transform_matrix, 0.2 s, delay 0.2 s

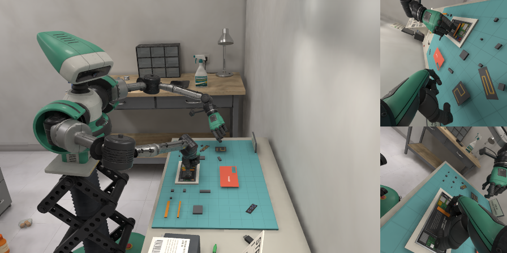R 468 -17 23, -1 -1 -100, -1 100 -1, 29, tips 16 16 108, 16 76 107, 7 43 74, -10 40 66, -21 39 60. L 625 212 69, 44 0 -90, 0 100 0, 31, tips 16 -15 108, 16 -79 109, 6 -43 74, -10 -40 66, -21 -39 59. Base. Camera 583 -1165 752, -8 91 -40, 100 6 -4
right matrix: -1.000 -0.010 -0.005 0.468 -0.010 1.000 -0.005 -0.017 0.005 -0.005 -1.000 0.023; gripper: 0.029; thumb: 0.016 0.016 0.108; index: 0.016 0.076 0.107; middle: 0.007 0.043 0.074; ring: -0.010 0.040 0.066; little: -0.021 0.039 0.060
left matrix: -0.897 0.002 0.441 0.625 0.002 1.000 -0.001 0.212 -0.441 -0.001 -0.897 0.069; gripper: 0.031; thumb: 0.016 -0.015 0.108; index: 0.016 -0.079 0.109; middle: 0.006 -0.043 0.074; ring: -0.010 -0.040 0.066; little: -0.021 -0.039 0.059
base: 0.000 0.000 0.000

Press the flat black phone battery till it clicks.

right matrix: -1.000 -0.010 0.005 0.469 -0.010 1.000 0.002 -0.017 -0.005 0.002 -1.000 0.018; gripper: 0.026; thumb: 0.017 0.018 0.106; middle: 0.007 0.044 0.074; little: -0.021 0.039 0.059
left thumb: 0.015 -0.015 0.109; ring: -0.010 -0.041 0.067; little: -0.022 -0.039 0.059
